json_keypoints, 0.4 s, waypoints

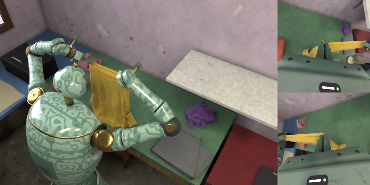R 432 -139 373, 59 41 -69, 27 -91 -31, 3. L 430 132 371, 59 -41 -70, -27 -91 31, 4. Base. Camera -351 -742 1296, 57 39 -72, 56 -83 0
{"right": {"points": [360.6, -187.9, 456.0, 428.7, -128.3, 376.3, 434.9, -149.4, 369.2]}, "left": {"points": [359.8, 180.9, 455.1, 426.9, 120.7, 375.0, 433.2, 142.4, 367.5]}, "base": [0.0, 0.0, 0.000]}

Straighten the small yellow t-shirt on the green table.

{"right": {"points": [361.6, -188.0, 456.1, 429.3, -127.7, 376.6, 436.0, -150.6, 368.8]}, "left": {"points": [360.5, 180.9, 455.7, 427.2, 120.3, 375.5, 433.9, 143.2, 367.7]}}
